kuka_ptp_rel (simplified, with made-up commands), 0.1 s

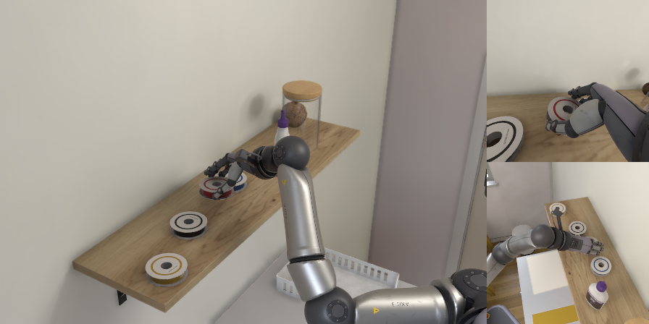R joints 90 -16 -138 92 -57 89 -160, 564 -359 45, 64 10 -77, 32 -94 14, 69, tips 19 9 105, 18 90 104, 3 91 105, -12 84 103. Torso joints 792. Camera 467 698 663, 3 -88 -47, -100 -3 -1

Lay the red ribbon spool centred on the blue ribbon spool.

PTP_REL {A1 -0.08, A2 1.09, A3 -0.48, A4 -1.26, A5 -2.20, A6 -0.91, A7 2.87}
GRIP(54.3)
